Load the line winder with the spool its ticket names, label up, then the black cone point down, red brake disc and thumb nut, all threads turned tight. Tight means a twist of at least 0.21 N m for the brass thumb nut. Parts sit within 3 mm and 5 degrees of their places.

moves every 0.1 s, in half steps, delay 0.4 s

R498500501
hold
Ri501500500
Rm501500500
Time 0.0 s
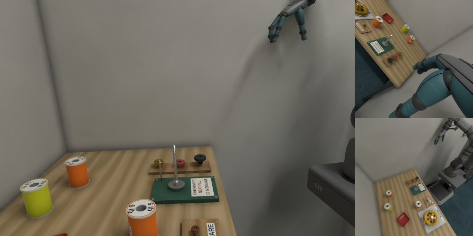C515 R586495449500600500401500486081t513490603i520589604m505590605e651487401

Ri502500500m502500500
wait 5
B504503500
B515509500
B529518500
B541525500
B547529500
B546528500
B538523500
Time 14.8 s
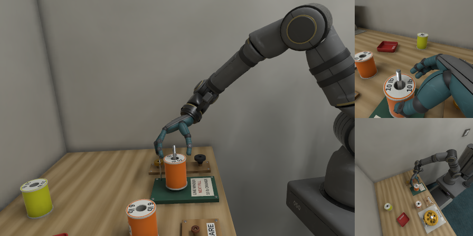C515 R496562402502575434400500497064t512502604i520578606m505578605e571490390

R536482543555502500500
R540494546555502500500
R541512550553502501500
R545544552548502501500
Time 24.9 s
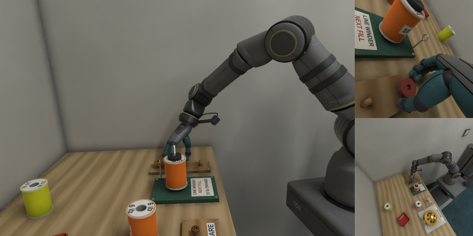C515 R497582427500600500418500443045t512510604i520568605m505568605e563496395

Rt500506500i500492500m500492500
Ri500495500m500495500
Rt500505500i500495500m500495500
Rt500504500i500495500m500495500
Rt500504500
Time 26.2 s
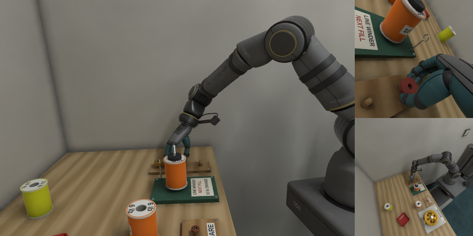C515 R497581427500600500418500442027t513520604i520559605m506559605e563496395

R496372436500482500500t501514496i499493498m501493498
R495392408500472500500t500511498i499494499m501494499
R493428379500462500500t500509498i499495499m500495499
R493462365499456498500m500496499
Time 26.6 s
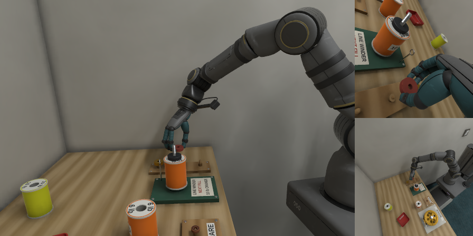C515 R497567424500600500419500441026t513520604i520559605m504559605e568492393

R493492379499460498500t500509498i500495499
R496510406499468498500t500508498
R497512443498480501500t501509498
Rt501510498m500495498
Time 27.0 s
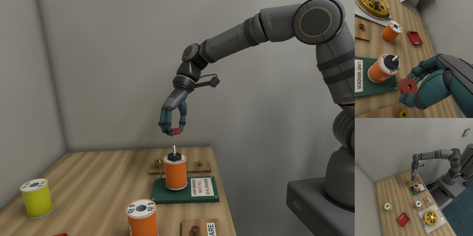C515 R496551410500600501428500430028t512519604i520559605m505559605e575488388

Rt501511498i499494499
Rt501512498m500494498
hold
hold
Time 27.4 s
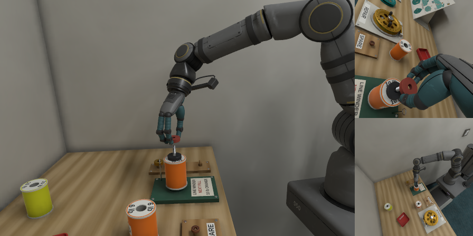C515 R495551396500600500441500419028t512519604i520559605m505559605e576487385

R499508503t501511498m500495499
R499518503t501510498i499495499
R499530503t501509498m500496499
R498538501
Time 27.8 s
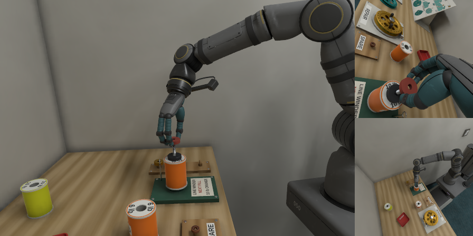C515 R495552395500600500442500419028t512519604i520559605m506559605e576487384

R500542500t501508499i499496499
R500542500
R501530502
hold
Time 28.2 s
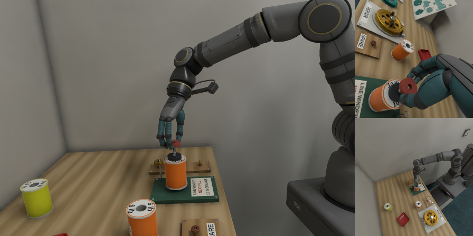C515 R495554396500600500442500419028t512519604i520559605m506559605e575487385

hold
Rt501506498i500497499m500498499
hold
hold
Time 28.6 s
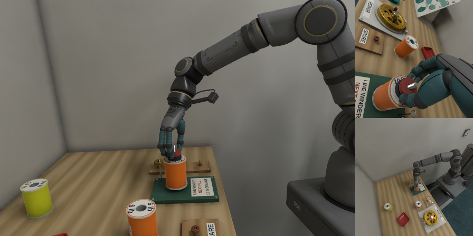C515 R495560396500600500442500419028t512518605i520559605m506559605e573488385

Rt501506499
R497496499500498500500t500502500i500499500m500499500
R497472499t500499500i500501500m500501500
R497446503t500499500i500502500
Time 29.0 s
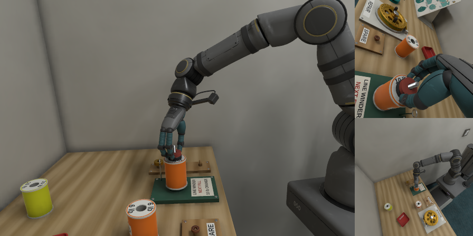C515 R495561396500600500442500419028t513518604i520559605m506559605e573488385

R489430525500496500500t500498500i500502500m500502500
R476430554500494500500t500498500i500503500m500503500
R459454590500488500500t500495500i500505500m500506500
R446484615500484500500i499505500
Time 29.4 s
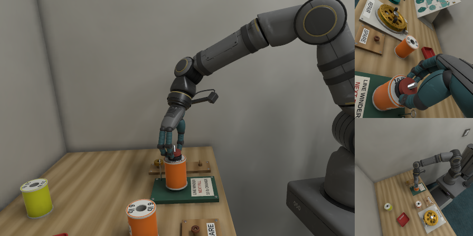C515 R495559396500600500442500418030t513517604i521560605m506560605e573488385

R443526623500484500500e398586566
R447562617500486500500i500501500
R455596601500488500500
R463614580
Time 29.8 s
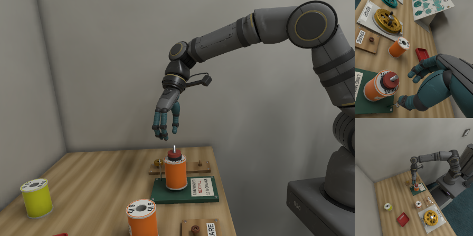C515 R491549404500600500446500416038t512514604i521564605m506564605e571490387

R476612554
R486594532
R494562516
hold
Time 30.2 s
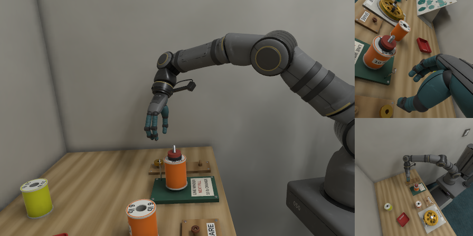C515 R483558422500600500452500412042t512512604i520566605m506566605e556503398

hold
hold
hold
hold
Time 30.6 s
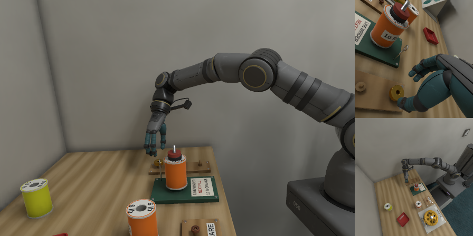C515 R481572427500600500453500412042t512512604i520566605m506566605e551513404

R500518500t500501500
R500534500
R500548500
R500546500
R500534500
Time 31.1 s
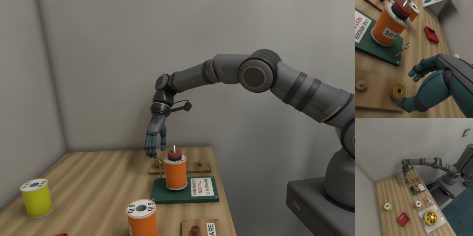C515 R481573427500600500453500412042t512512604i520566605m506566605e551514404

hold
hold
hold
hold
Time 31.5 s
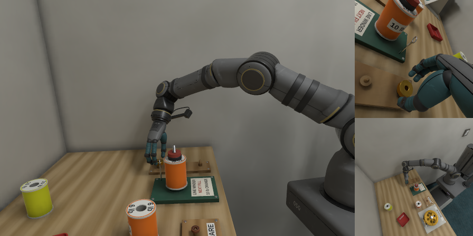C515 R481580427500600500453500412041t513513604i520566605m506566605e550515404

R500500500500498500500t500503500i500497500m500497500
Rt500508500i500492500m500492500
Rt500503500i499498500m500498500
R500500500500498500500t501516497i499493499m500493498
Rt500502500i500497500m500497500
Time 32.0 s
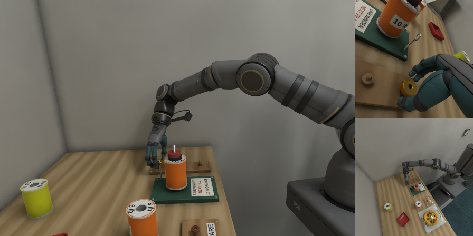C515 R481581427500600500453500412041t513513604i520566605m506566605e549516404

Rt500502500i500496500m500496500
Rt500503500
R500496500t502520494i499492498m499492497
R500486500t504534485i498485495m499486494
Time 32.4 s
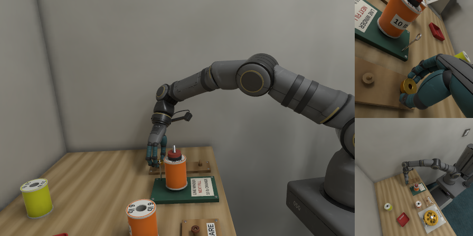C515 R481581427500600500454500411026t513521604i520560605m506560604e549516405

R499470498500502500500t504534484i498484494m499485493
R501442493t504532485i498482494m500484493
R503418488500500500500t503530487m500484494
R508392483500496500500t502523491i498486496m500487495
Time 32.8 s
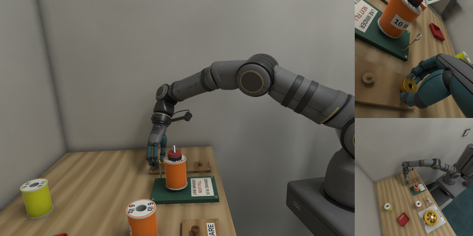C515 R481581427500600500454500411023t513523604i520559605m505558605e549516405

R512378477500494500500t502519494i498489498m500490497
R518374462500488500500
R527384442500482500500i498489497
R537410416500472500500t501517494i498491497m500492497
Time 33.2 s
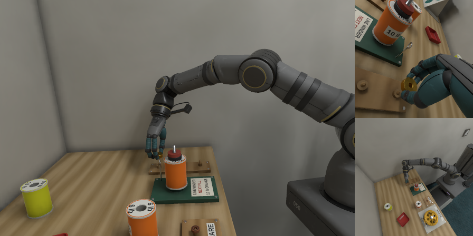C515 R481573426500600500454500411022t513524604i521558605m505558604e551513404

R546438397499464498500t501514496i498492498m500493498e535440441
R553466383499458498500t501513496i498493498m500494498
R555486382499456498500
R546502401499462498500t501515496i499492498
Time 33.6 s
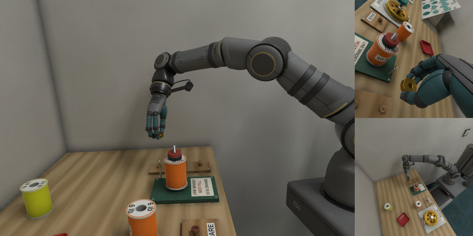C515 R484554420500600500460500408022t513523604i521558605m506558605e554507401

R536514427500472500500t501517495i499491498m499493497
R521514458t501519494i499490497m499491497
R509510481500492500500
Ri498489497
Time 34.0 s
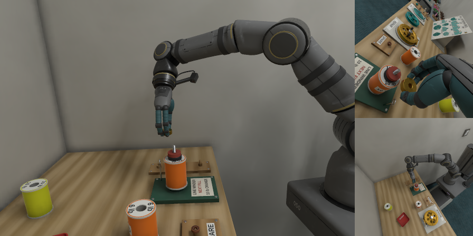C515 R491549403500600500480500402023t513523604i520559605m506558605e560497392

Rt501516495i499491498m501493498
R500500500t501513496i499493498m501494498
hold
Rm500494498
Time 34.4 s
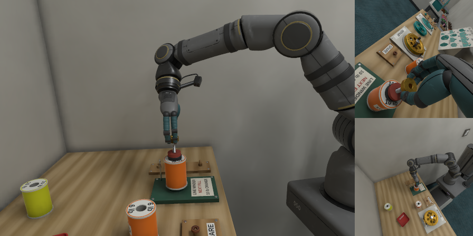C515 R495551396500600500489500401022t513523604i520558605m505558605e564494388

R501504502i498493499
R501510502
R502516504t501515496i499492499
R501518502i499491498m500493498
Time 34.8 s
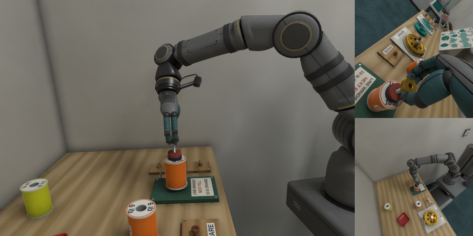C515 R495551396500600500490500401023t513522604i520558605m506558605e564494388

R501520502
R500522500500502500500
R500518500500510500500t501514496i499492498
R500512500500524500500
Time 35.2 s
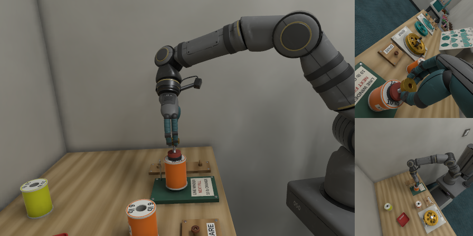C515 R495552396500600500490500401023t513523604i520559606m505558605e564494388

R500506500500550500500t501513496i499493498m500494498
R502502499500578500500
R502500499500604500500
R502500499500622500500t502515496
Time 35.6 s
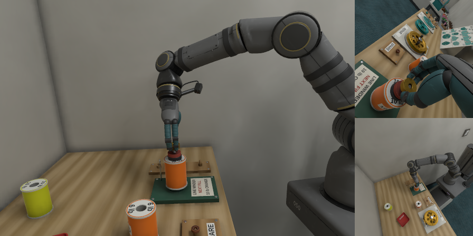C515 R495556396500600500488500401023t513523604i520558605m506558605e563494388

R502500499500634500500t503517495i498492498m500493497
R502500499500638500500t503520494i498491498m499492497
R502500499500630500500t504522493i498490498m499490497
R502500499500620500500i499489497
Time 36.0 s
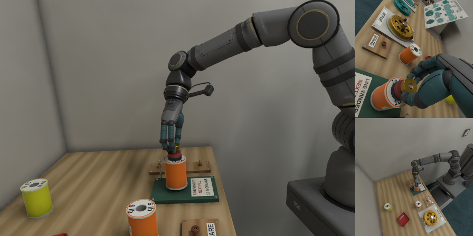C515 R495556396500600500450500414023t512522604i520558605m506558605e571489386

R502500499501610502500
R499500498501602502500t504519494m500489496
R498500496501598502500t503517494i498489497m500490496
R498500496501598502500t502515495
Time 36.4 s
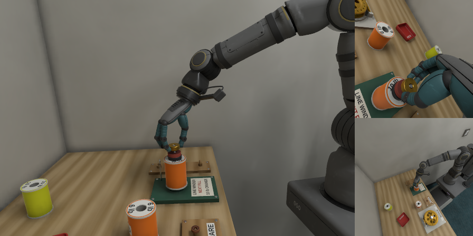C515 R496556396501600500405501467023t512523604i519559605m505558605e586483381

R498500496503604501500t502514496m500491497
R497500499503614501500i498490497
R496500500504626500500
R496500502504634500500t502514495i498489497
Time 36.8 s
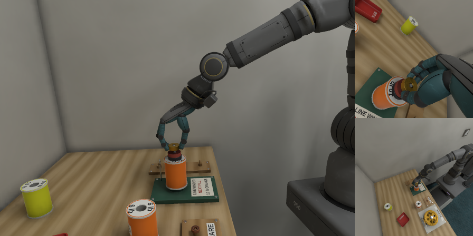C515 R496556395501600499402501522022t513524604i520559605m505559605e594482380

R496500500504640500500t502516495m500490497
R497498499504642500500t502518494
R497498499504644500500t502520493i499488497m500490496
R498500501504644498500
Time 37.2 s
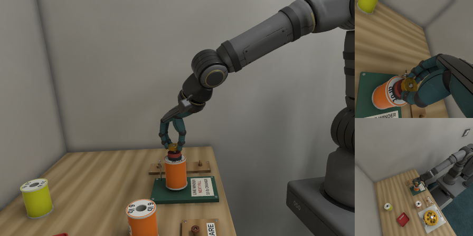C515 R495556395501600498431502573023t513524604i520559605m505559605e590482378

R498500501502642499500
R498500501502642499500
R498500501502640499500
R498500501501634497500t503519493i498489497m500491497
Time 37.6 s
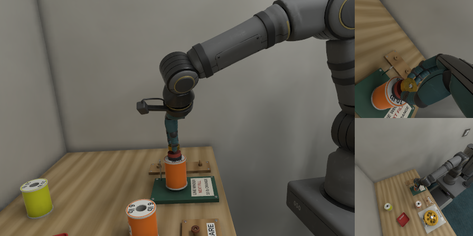C515 R495556395500600499499501600023t513523604i520559605m505558605e576487374

R498500501501598497500t502518494i498490498
R500500500499558498500t502516495i498491498m501492498
Rt502517494i498490497m501491497
Rt502514496i499491498m501493498
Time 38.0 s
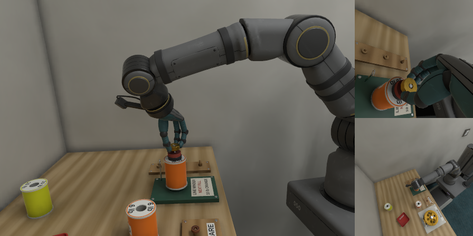C515 R495556395499600500568500573022t513523604i520558605m505558604e559497371

hold
hold
R498500501500496500500t501511497i499493498m499495498
R498500501500490500500t500504499i499498499m500498499
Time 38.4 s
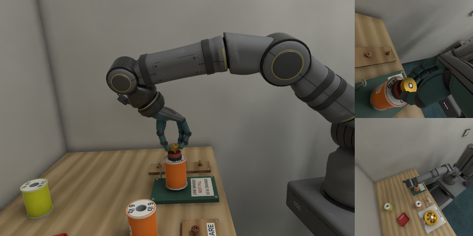C515 R495556395500600500589500546023t513523604i519559605m506558605e550505373

R498500501500470500500t500499500i500501500m500501500
R500500500500444500500i500501500
R500500500500410500500t500498500i500502500m500502500
R500498500500382500500t500498500i500502500m500502500
R501498502500362500500t500497500i500503500m500503500
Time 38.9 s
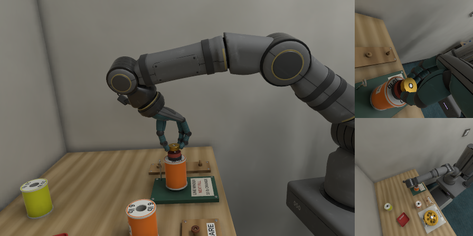C515 R495556395500600500588500548024t513522604i520559605m506559605e550505373

R503498501500354500500i500501500
R502498499500350500500t500497500m501500500
R502498499500350500500i500499500m500499500
R502500499500350500500
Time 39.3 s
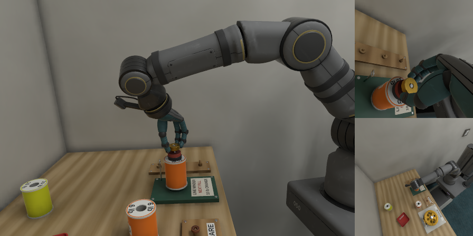C515 R495556395500600500557500582029t513520604i520562605m506561605e557499371

R502500499500352500500m499500500
R502500499500356500500
R502500499498364501500
R500498500499376503500
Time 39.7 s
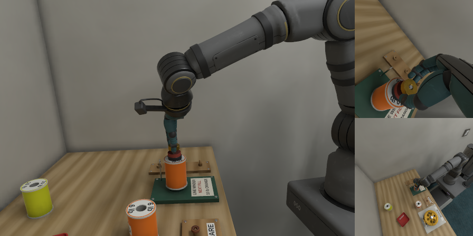C515 R495556396501600500482501598032t513517604i520562605m506562605e575487373

R499498503499388503500
R498498505502398504500
R498498505502402504500
R497498503501400502500
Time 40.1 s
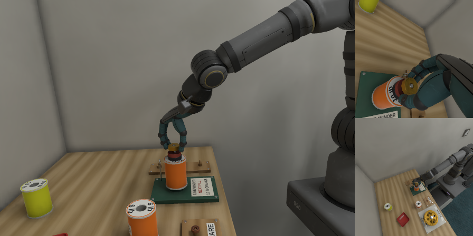C515 R496557395502600499419502559033t513517604i520562605m505562605e590482378

R495496502499396503500
R494496501499384503500
R496496500497370503500
R496496500497358503500
